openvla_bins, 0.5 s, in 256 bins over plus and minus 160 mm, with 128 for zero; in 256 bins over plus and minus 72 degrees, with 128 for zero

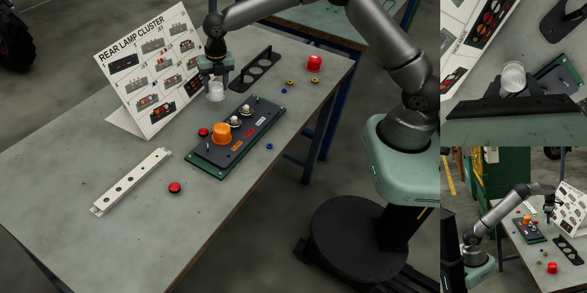R -15 -199 1183, -1 69 73, 96 -18 19, 53. Base. Camera 810, 1 -69 -73

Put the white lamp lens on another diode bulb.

195 145 86 128 128 128 98 128 128 128
